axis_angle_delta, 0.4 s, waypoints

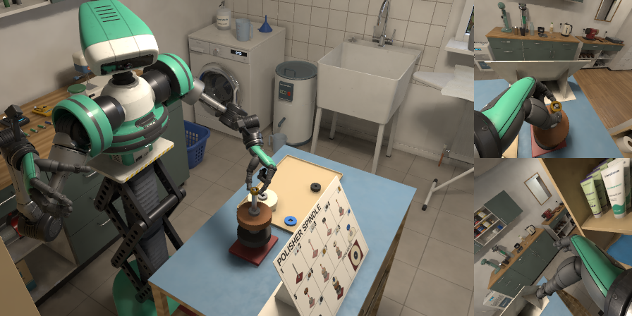R 342 -461 518, 81 49 -32, 51 -86 -3, 96, tips 15 -12 123, 21 106 124, 4 106 125, -13 107 122, -28 104 102. L 521 5 260, 5 -69 -72, -100 -6 -2, 14, tips 15 -26 124, 15 -65 126, 7 -45 63, -10 -43 57, -22 -42 51. Base. Camera 1018 -836 1076, -45 68 -58, 84 55 -2

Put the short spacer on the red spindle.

right position: 0.0 0.0 0.0
left position: 0.1 0.0 -1.0; gripper: 0.0; thumb: 0.0 -0.7 -0.2; index: 0.1 0.7 -0.2; middle: 0.0 0.0 0.0; ring: 0.0 0.0 0.0; little: 0.1 0.0 0.0
base: 0.0 0.0 0.0
